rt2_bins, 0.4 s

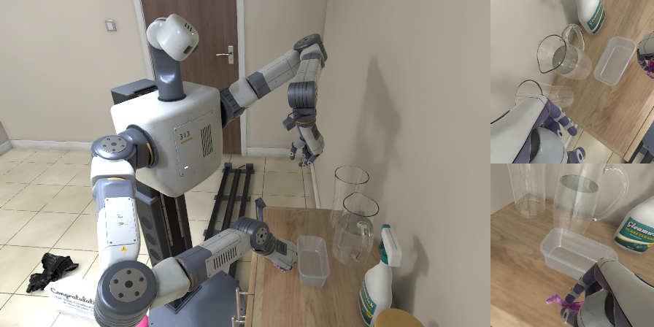R 414 13 856, -31 24 -92, 84 52 -15, 0, tips 16 35 124, 16 55 125, 7 44 63, -10 42 56, -22 42 51. L 360 203 1091, -51 9 -86, -86 -16 49, 9, tips 15 -30 124, 15 -63 125, 6 -44 74, -10 -40 66, -22 -39 60. Base. Camera 715 -547 1591, -51 68 -53, 81 59 -2

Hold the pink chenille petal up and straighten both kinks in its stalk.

0 120 142 149 142 182 116 255 128 128 128 128 128 128 128 129 128 127 129 128 128 128 128 129 125 127 128 130 128 230 128 128 128 128 128 128 128 128 128 128 128 128 128 128 128 128 128 128
